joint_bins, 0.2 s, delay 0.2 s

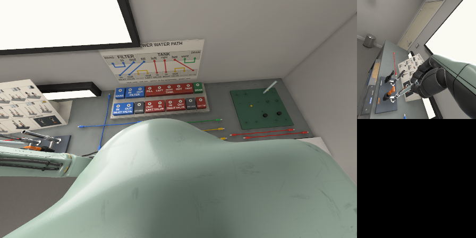R joints -65 42 118 -17 -106 6, 389 556 1245, 23 20 -95, 66 69 30, 1, tips 20 46 148, 31 65 150, 8 67 149, -14 51 68. Torso joints 684. Base. Camera 86 -19 1641, 38 -14 -91, -34 -94 0

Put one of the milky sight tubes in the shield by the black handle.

132 150 89 133 136 131 0 128 128 128 128 128 128 128 128 128 128 128 128 128 128 128 128
